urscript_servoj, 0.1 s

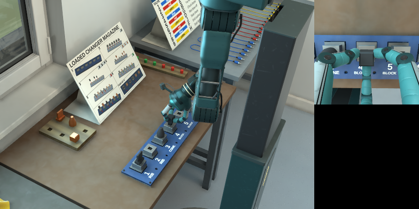R joints 68 -9 95 48 -106 52, 274 -163 79, 30 0 -95, -48 -86 -15, 26, tips 0 -22 152, 20 11 152, -17 10 151. Torso joints 797. Base. Camera -282 1099 1264, 34 -69 -63, -88 -48 5
servoj([1.1856, -0.1514, 1.6639, 0.8292, -1.8525, 0.9105])
rq_move(209)
set_thumb([0.000, -0.022, 0.152])
set_index([0.020, 0.011, 0.152])
set_middle([-0.017, 0.010, 0.151])
set_torso([0.797])
set_base([0.000, 0.000, 0.0000])

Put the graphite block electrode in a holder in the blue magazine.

servoj([1.1851, -0.1498, 1.6472, 0.8255, -1.8411, 0.8990])
rq_move(236)
set_thumb([0.001, -0.009, 0.146])
set_index([0.006, -0.004, 0.143])
set_middle([-0.007, 0.003, 0.145])
set_base([0.000, 0.000, -0.0004])
